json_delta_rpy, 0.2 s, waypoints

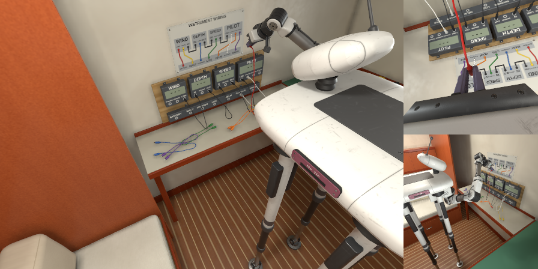R 712 -115 1285, 76 1 -65, -1 100 1, 12. Base. Camera -188 524 1705, 69 -24 -68, -42 -90 -11

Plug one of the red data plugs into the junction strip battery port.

{"arm": {"position": {"x": 0.8, "y": -0.7, "z": 1.4}, "rotation": {"roll": -0.1, "pitch": -0.3, "yaw": -0.1}, "grip": 0.00}, "base": {"forward": 0.1, "left": 0.0, "turn_left": 0.0}}
